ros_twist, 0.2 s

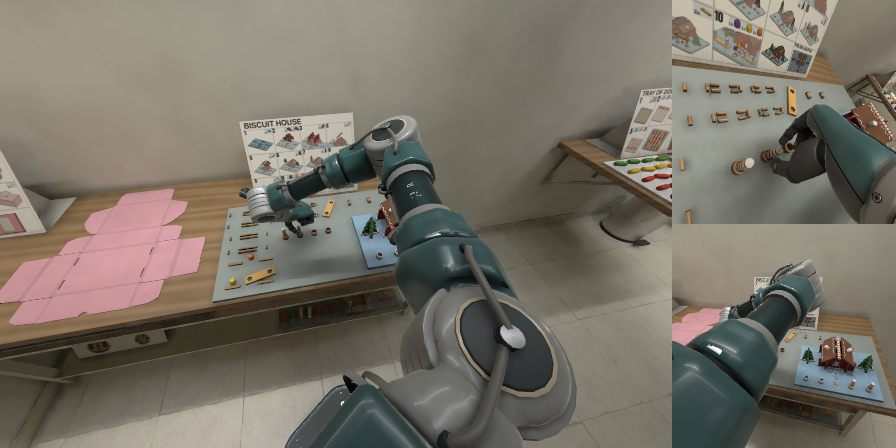R 551 -298 64, 1 -2 -100, 21 -98 2, 12, tips 15 27 124, 15 65 126, 6 44 74, -10 40 66, -21 40 59. Base. Head -43 49. Camera 111 -58 631, 48 -45 -75, -68 -73 0

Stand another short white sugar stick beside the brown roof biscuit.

twist: {linear: {x: 0.000, y: -0.002, z: -0.020}, angular: {x: 0.00, y: 0.00, z: 0.00}}
gripper: {position: 0.005}
thumb: {thumb_x: 0.004, thumb_y: 0.008, thumb_z: 0.000}
index: {index_x: 0.005, index_y: -0.019, index_z: 0.000}
middle: {middle_x: 0.000, middle_y: 0.000, middle_z: 0.000}
ring: {ring_x: 0.000, ring_y: 0.000, ring_z: 0.000}
little: {little_x: 0.000, little_y: 0.000, little_z: 0.000}
cmd_vel: {linear: {x: 0.000, y: 0.000}, angular: {z: 0.00}}
head: {pan: 0.00, tilt: 0.00}
